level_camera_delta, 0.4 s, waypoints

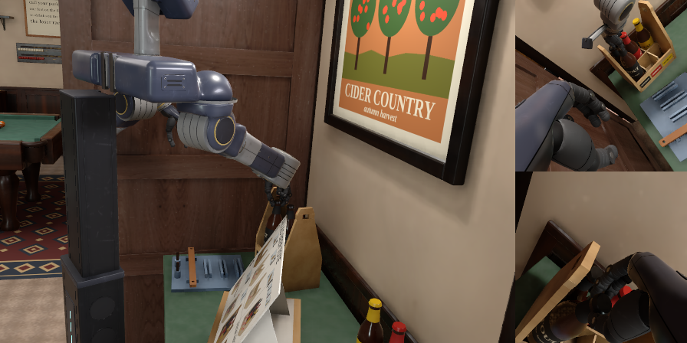R 102 531 1516, 6 100 2, 94 -7 34, 16, tips 13 31 124, 24 61 125, 4 63 126, -10 43 56, -22 42 51. L -259 346 1562, 0 100 -1, -99 0 -11, 31, tips 15 -24 125, 24 -70 125, 7 -70 125, -10 -40 66, -22 -39 59. Base. Camera 788, 2 27 96, 100 -6 0

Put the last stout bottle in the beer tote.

R499526501500500499485t502532486i498485494m501482491r500500500l500500500 L499500500500500500499t500500500m500501500r500500500l500500500 B500500500
